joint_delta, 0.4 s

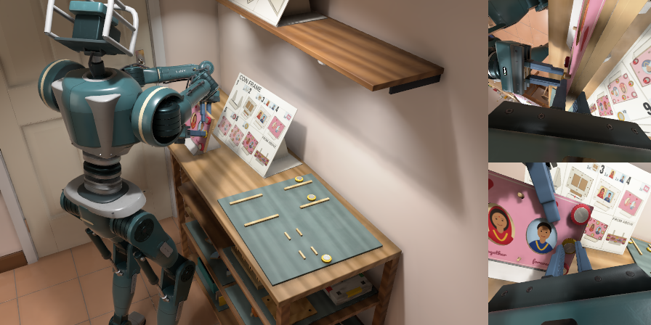R joints 87 -13 -135 97 44 -111 124, 439 -44 912, 81 -49 -32, -31 -82 48, 21. L joints 74 -2 -72 38 -82 100 -76, 497 -27 950, -48 -30 -82, 82 -48 -31, 12. Torso joints 441. Base. Camera -863 -1101 1879, 70 45 -55, 54 -84 -1

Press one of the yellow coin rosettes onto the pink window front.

R498496512505506487501479 L495499496499499505490488 T499 B500500500
